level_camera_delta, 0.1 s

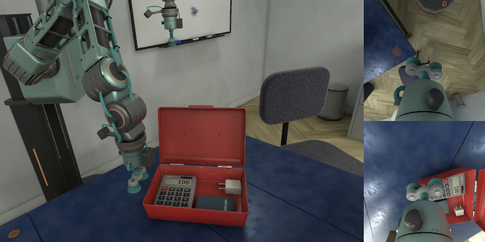R -132 388 481, 0 100 0, 25 0 97, 40. L -48 139 1034, 0 100 0, 3 0 100, 40. Camera 1228, -3 43 90, 100 6 0

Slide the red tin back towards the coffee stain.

R491511502500492500500 L500500500
